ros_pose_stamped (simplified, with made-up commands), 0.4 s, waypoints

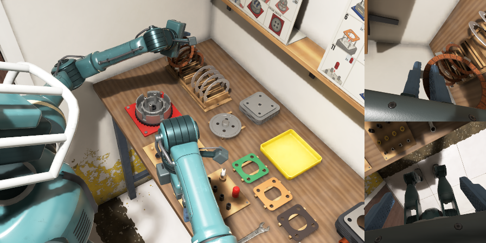R 349 -49 288, 0 0 -100, 0 -100 0, 110. L 568 554 234, 64 57 -51, -38 -34 -86, 16. Base. Camera 214 -482 1047, 21 63 -75, 95 -32 0
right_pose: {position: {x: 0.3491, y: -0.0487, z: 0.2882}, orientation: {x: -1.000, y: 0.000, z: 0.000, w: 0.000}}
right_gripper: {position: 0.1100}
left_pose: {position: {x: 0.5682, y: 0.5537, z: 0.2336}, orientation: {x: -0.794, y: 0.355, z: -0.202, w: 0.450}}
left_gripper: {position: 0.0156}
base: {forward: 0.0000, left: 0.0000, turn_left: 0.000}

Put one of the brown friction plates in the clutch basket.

right_pose: {position: {x: 0.3492, y: -0.0484, z: 0.2883}, orientation: {x: -1.000, y: 0.000, z: 0.000, w: 0.000}}
left_pose: {position: {x: 0.5123, y: 0.5405, z: 0.2167}, orientation: {x: -0.858, y: 0.216, z: -0.325, w: 0.333}}
left_gripper: {position: 0.0000}
